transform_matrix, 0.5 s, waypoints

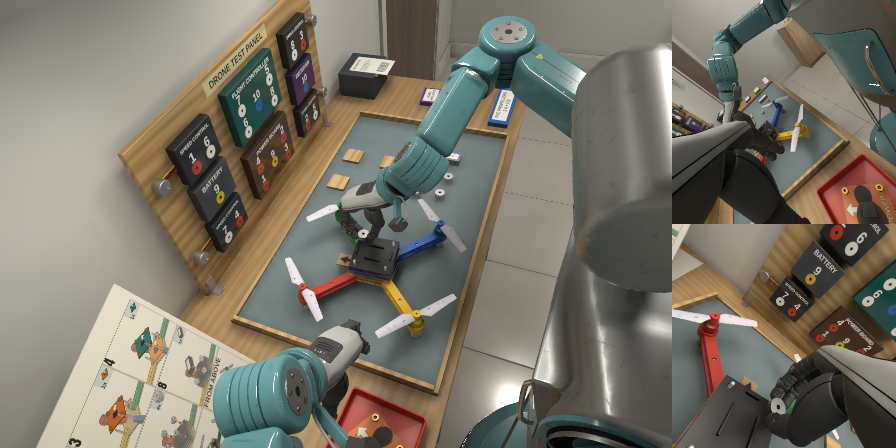R 521 -109 100, -1 0 -100, 100 -2 -1, 14, tips 14 32 123, 24 61 126, 7 61 124. L 395 194 182, 0 0 -100, -8 100 0, 96, tips 15 12 123, 21 -104 125, 4 -106 125. Base. Camera 234 378 778, 38 -54 -75, -88 -47 -11
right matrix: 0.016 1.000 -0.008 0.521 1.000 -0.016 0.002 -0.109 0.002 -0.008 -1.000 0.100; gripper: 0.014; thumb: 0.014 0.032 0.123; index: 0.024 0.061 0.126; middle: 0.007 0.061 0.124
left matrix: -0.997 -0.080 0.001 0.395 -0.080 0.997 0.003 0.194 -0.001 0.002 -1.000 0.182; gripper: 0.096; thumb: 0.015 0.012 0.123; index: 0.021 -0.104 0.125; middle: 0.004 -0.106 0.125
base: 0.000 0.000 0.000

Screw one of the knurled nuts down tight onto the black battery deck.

right matrix: 0.908 0.420 0.001 0.521 0.420 -0.908 -0.003 -0.108 0.000 0.003 -1.000 0.099; gripper: 0.000; thumb: 0.017 0.042 0.122; index: 0.022 0.054 0.123; middle: 0.006 0.057 0.123
left matrix: -0.997 -0.080 0.001 0.395 -0.080 0.997 0.002 0.194 -0.001 0.002 -1.000 0.182; index: 0.021 -0.105 0.124; middle: 0.004 -0.105 0.125
